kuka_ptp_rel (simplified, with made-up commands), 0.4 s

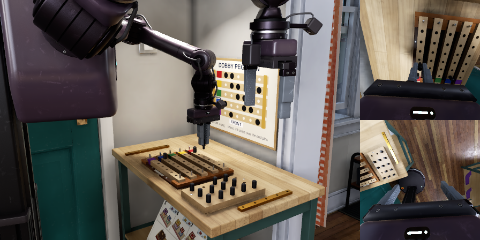R joints -41 134 58 123 -77 30 161, 399 -193 1131, 0 0 -100, 0 -100 0, 110. L joints 94 57 -115 98 -68 -1 -125, 467 309 904, 0 -1 -100, -97 -25 0, 12. Torso joints 790. Base. Camera 69 -727 1252, 28 93 -24, 96 -29 -1

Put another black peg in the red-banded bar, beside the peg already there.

R: PTP_REL {A1 -0.04, A2 0.05, A3 -0.02, A4 -0.08, A5 0.02, A6 -0.01, A7 -0.04}
L: PTP_REL {A1 -2.33, A2 2.55, A3 -1.27, A4 -2.47, A5 3.05, A6 -0.63, A7 -4.90}
L: GRIP(6.5)
